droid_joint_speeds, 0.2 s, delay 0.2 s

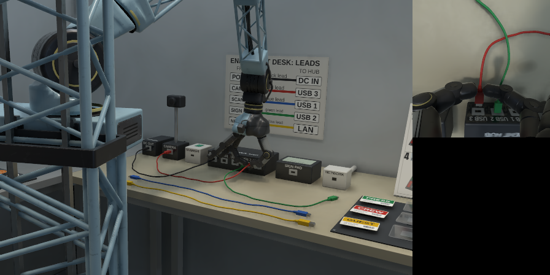R joints 49 47 23 107 -27 32 -82, 609 -320 51, 2 5 -100, 30 95 5, 8, tips 0 -19 158, 30 126 156, 0 13 160, -30 119 162. Torso joints 547. Camera -802 -481 419, 96 21 -19, 21 -98 2

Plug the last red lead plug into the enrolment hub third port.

[-0.01, 0.03, -0.01, -0.04, 0.00, 0.01, 0.00, 1.00, 0.000, 0.000, 0.000, 0.000, 0.000, 0.000, 0.000, 0.000, 0.000, 0.000, 0.000, 0.000, 0.000]
